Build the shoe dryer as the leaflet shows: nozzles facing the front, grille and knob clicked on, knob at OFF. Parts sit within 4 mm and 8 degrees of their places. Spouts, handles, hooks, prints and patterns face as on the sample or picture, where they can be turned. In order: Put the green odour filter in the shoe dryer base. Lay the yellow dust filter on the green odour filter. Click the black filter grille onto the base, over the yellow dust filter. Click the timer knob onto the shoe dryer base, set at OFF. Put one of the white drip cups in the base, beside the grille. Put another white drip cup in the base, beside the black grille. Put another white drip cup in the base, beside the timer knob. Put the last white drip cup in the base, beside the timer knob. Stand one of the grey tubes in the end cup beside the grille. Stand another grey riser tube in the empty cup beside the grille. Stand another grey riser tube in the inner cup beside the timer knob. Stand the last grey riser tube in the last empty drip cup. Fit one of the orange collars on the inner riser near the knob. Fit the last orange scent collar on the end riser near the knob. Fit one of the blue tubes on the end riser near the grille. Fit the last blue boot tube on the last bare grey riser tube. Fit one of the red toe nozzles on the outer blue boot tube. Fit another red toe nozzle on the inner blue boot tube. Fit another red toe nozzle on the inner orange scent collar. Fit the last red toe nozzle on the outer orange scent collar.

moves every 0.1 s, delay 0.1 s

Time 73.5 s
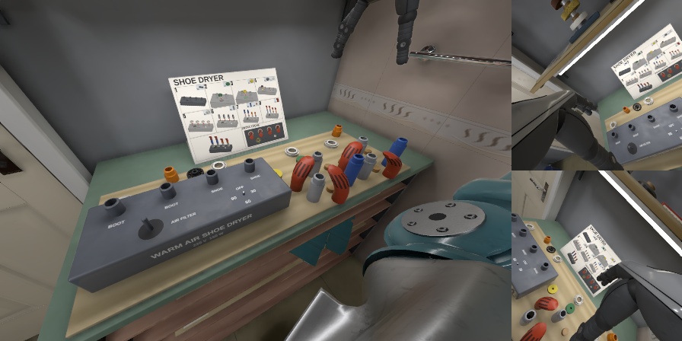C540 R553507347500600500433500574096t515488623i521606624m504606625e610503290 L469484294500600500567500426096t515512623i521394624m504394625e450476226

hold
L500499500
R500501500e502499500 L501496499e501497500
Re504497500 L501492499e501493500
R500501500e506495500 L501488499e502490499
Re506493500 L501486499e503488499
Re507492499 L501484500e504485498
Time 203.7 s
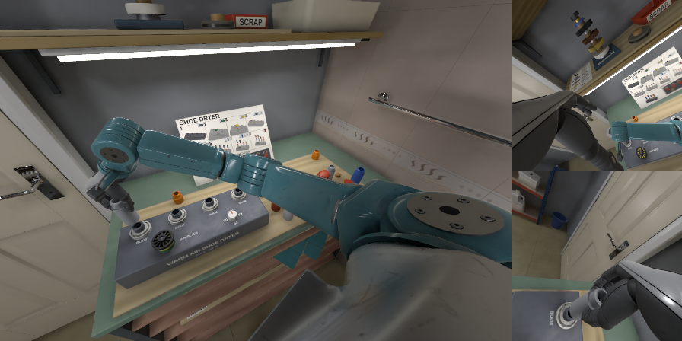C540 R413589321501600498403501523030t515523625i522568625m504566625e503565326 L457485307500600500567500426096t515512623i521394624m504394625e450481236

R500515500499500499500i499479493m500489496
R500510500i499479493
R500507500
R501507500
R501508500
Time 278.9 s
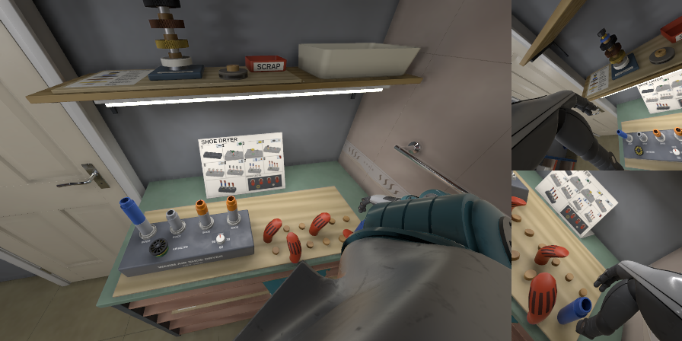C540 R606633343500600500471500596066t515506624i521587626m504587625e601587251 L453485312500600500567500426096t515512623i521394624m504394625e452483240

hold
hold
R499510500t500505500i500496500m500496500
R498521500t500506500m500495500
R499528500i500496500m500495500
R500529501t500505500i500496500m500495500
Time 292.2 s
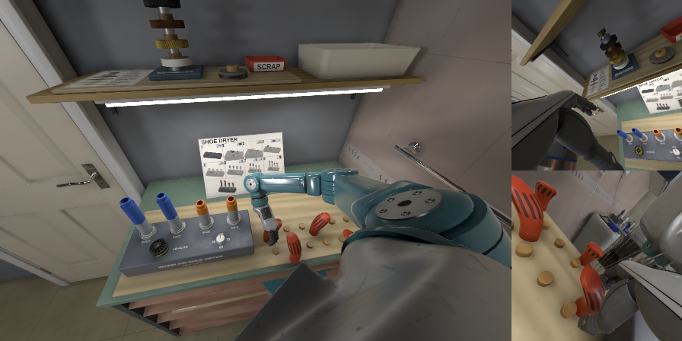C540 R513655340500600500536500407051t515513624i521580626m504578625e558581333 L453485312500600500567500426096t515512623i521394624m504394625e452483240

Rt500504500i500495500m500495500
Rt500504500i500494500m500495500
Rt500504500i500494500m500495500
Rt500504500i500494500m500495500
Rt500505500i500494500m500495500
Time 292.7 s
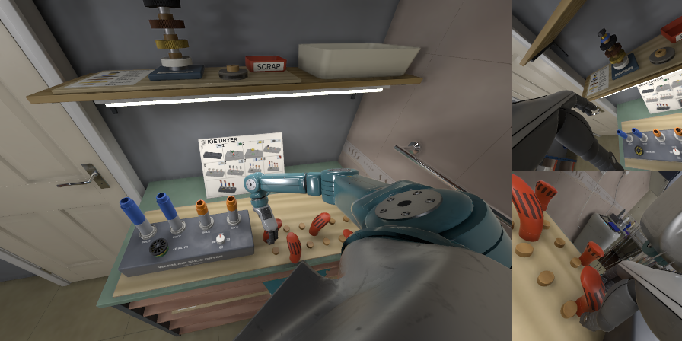C540 R513655340500600500536500407039t515518624i521573626m504571625e558581333 L453485312500600500567500426096t515512623i521394624m504394625e452483240

Rt500499500i500499500m500495500
Rt500505499i500497499m500499499
Rt501510498i500494498m500498499
Rt501513498i500492498
R500498500t501510499i500494499m500498499
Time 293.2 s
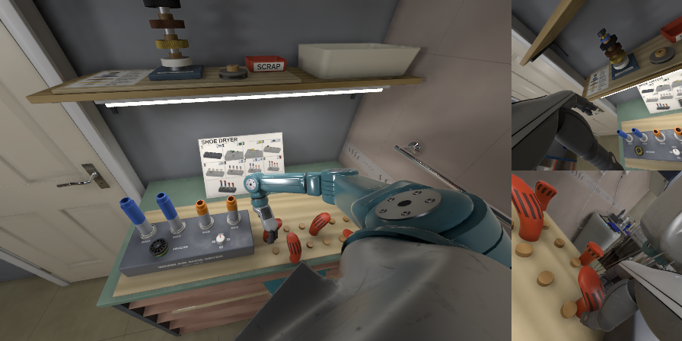C540 R513655340500600500536500407035t515519624i521570625m504568625e558581333 L453485312500600500567500426096t515512623i521394624m504394625e452483240

R500491500t500510499i499493499m500497499
R500481500m500496499
R498468499500501500500t500510498i499492498
R494458497500503500500t501511498
R484451493500507500500t501512498i500492498
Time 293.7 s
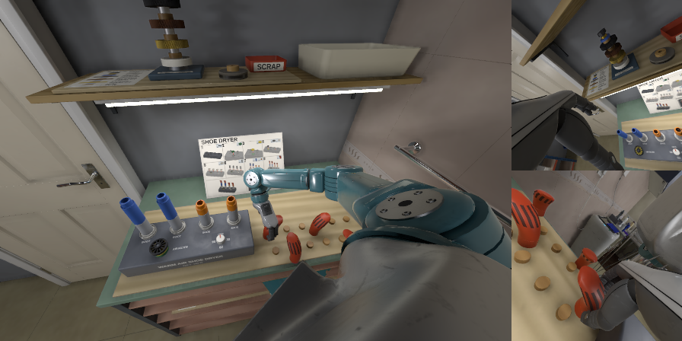C540 R513647340500600500536500407034t515520625i521569626m504568625e560578334 L453485312500600500567500426096t515512623i521394624m504394625e452483240

R473450488499513500500t501514497i500491498e497487508
R460456484499519500500m500496499
R451463482499524500500
R445470482500527500500
R443473483500528500500
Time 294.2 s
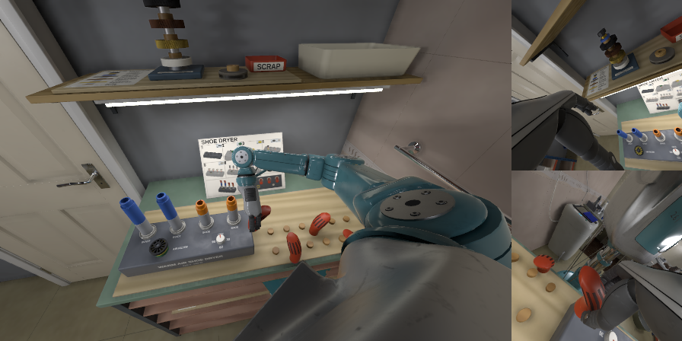C540 R496623334500600500509500400033t515520624i521569625m504568625e557573337 L453485312500600500567500426096t515512623i521394624m504394625e452483240

R441474486499529500500
R441474489499529500500
R441474492500529500500
R440473494500529500500
R440473498500529501500e464490500
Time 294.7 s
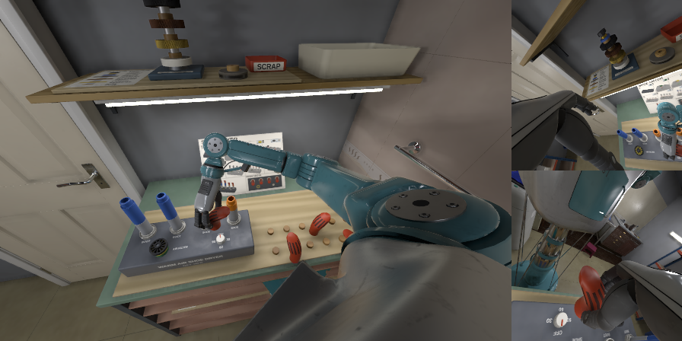C540 R465608326501600500457500410033t515520624i521569625m504568625e540573338 L453485312500600500567500426096t515512623i521394624m504394625e452483240

R440474501500529501500e464486499
R440474504500530500500
R440474507501530500500
R440475510501529501500
R442476512501528501500
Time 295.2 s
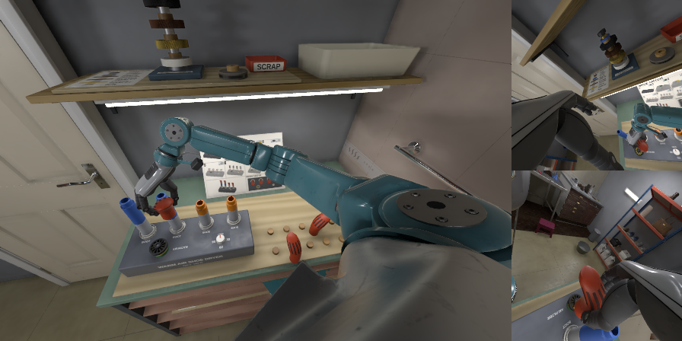C540 R429592327501600499414501450033t515520624i521569625m504568625e513563335 L453485312500600500567500426096t515512623i521394624m504394625e452483240

R447477514501526501500
R453480514501523500500
R461484513501519500500
R469488512501515501500
R479492510501511501500
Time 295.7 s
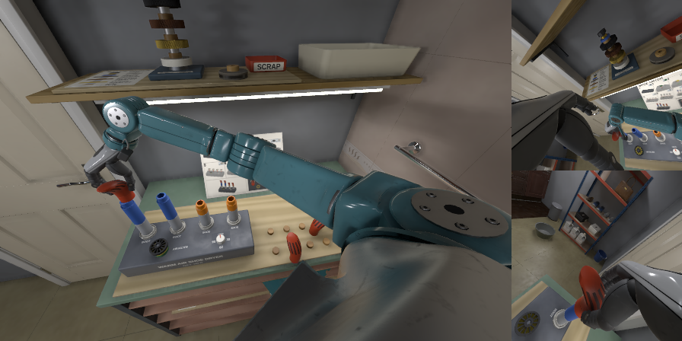C540 R405582333501600499401500486033t515520624i521569625m504568625e497552328 L453485312500600500567500426096t515512623i521394624m504394625e452483240

R486495508501507500500
R493498504501504500500
hold
R500500501501500500500
hold
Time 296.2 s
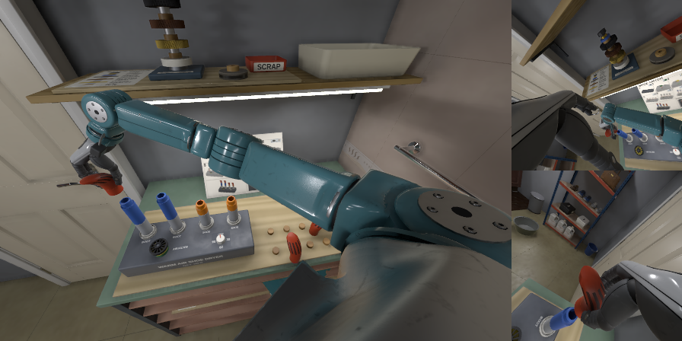C540 R399579336500600500400500498033t515520624i521569625m504568625e490547323 L453485312500600500567500426096t515512623i521394624m504394625e452483240

hold
R501508501t501517497i499489497m501494498
R502516502499499500500t502526493i499483495m501491497
R502520502498499500500t503530491i499480494m501490496
R501519502t503531490i499479493m500489496
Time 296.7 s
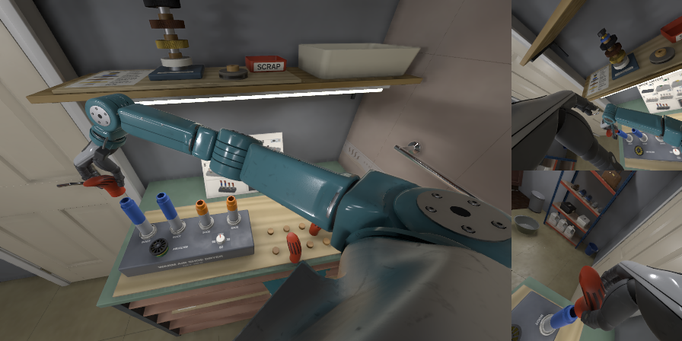C540 R399584336500600499400500497033t515521624i521569625m504568625e491550323 L453485312500600500567500426096t515512623i521394624m504394625e452483240

R500516501499500500500
R500511500
R500507499
R500507500
R500507500
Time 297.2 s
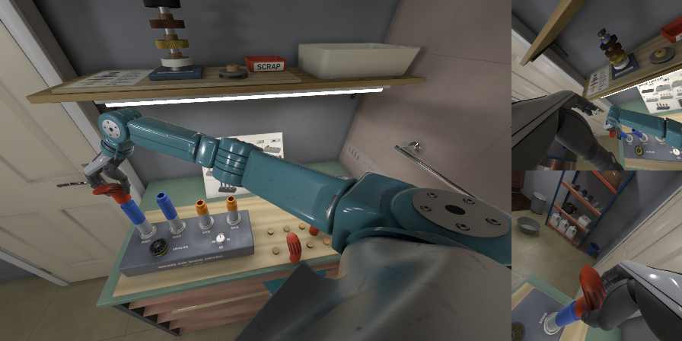C540 R399590337500600498400500497032t515521624i521569625m504567625e491553323 L453485312500600500567500426096t515512623i521394624m504394625e452483240

R500507500
R500509500
R500509500
R500510500
R500509500
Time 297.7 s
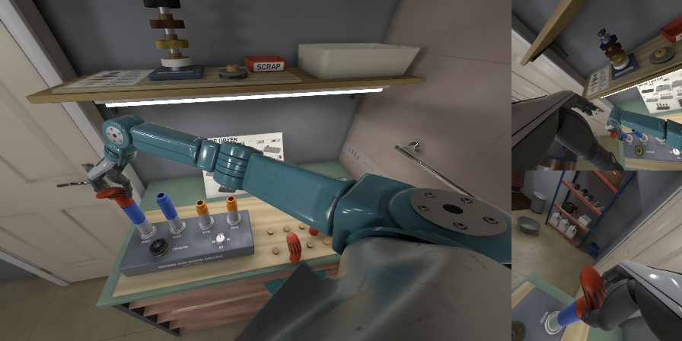C540 R399594337500600498400500497032t515522624i521569625m504567625e491555322 L453485312500600500567500426096t515512623i521394624m504394625e452483240

R500509500
R500511501
R500513501
R501513501
R501513501
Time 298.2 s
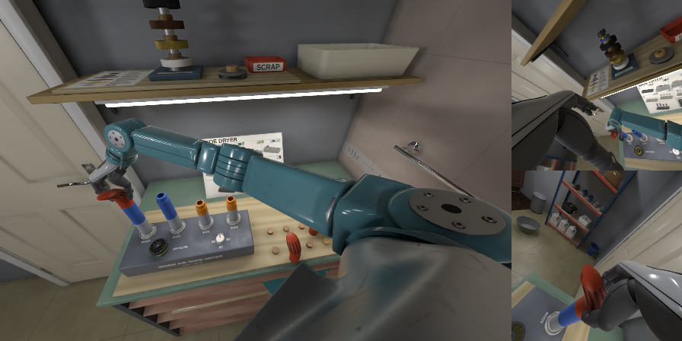C540 R398595337499600498400499497032t515521624i521568625m504567625e491556322 L453485312500600500567500426096t515512623i521394624m504394625e452483240

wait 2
R501506502t501516497i500489498m500495499
R501500502t501500500i500499500m500499500
R500499501t500499500i500501500m500501500
Rt500499500i500501500m500502500
Rt500499500i500502500m500502500
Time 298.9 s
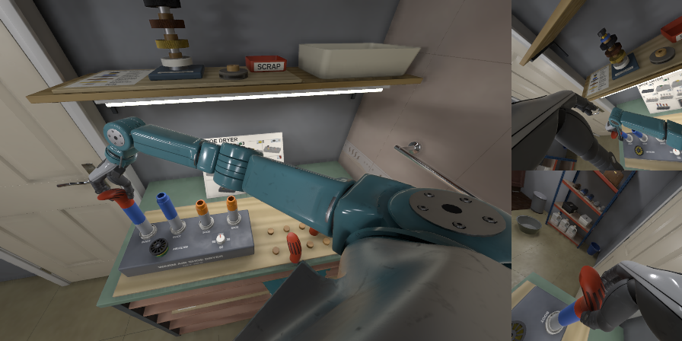C540 R399595337500600498400500497035t515519624i521570625m503568625e491555322 L453485312500600500567500426096t515512623i521394624m504394625e452483240

Rt500498500i500502500m500503500
Rt500493500i500509500m500510500
R500498501t500489500i500514500m500515500
R500492500t500485500i500517500m501518500
R500484500i500513500m501514500
